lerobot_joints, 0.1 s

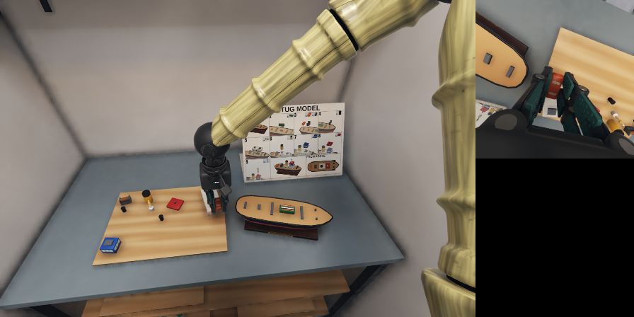R joints 135 15 43 124 -61 -45 -104, 559 3 128, 0 0 -100, -4 100 0, 19. Torso joints 603. Camera 134 -10 661, 76 -8 -65, -11 -99 0
{"j1.pos": 134.6, "j2.pos": 14.9, "j3.pos": 42.6, "j4.pos": 123.7, "j5.pos": -61.3, "j6.pos": -44.6, "j7.pos": -104.4, "grip.pos": 17, "t1.pos": 603.0}

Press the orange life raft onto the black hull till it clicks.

{"j1.pos": 136.1, "j2.pos": 18.2, "j3.pos": 38.7, "j4.pos": 124.4, "j5.pos": -61.3, "j6.pos": -44.4, "j7.pos": -99.9, "grip.pos": 0, "t1.pos": 602.7}
